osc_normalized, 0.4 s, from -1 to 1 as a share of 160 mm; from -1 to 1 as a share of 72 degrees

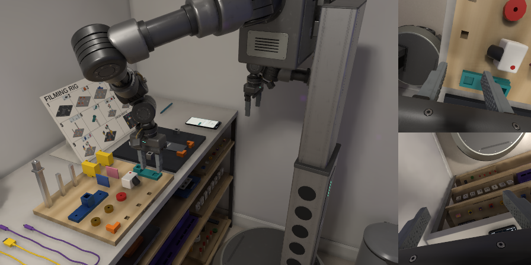R 226 -222 97, 0 0 -100, 0 100 0, 110. L 343 372 94, -4 3 -100, 99 10 -3, 52. Base. Camera -258 1043 703, 46 -75 -48, -86 -51 -2

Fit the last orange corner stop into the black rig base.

[0.000, 0.000, 0.000, 0.000, 0.000, 0.000, -1.00, -0.069, 0.634, 0.031, 0.005, 0.011, -0.001, 0.05, 0.000, 0.000, 0.000]
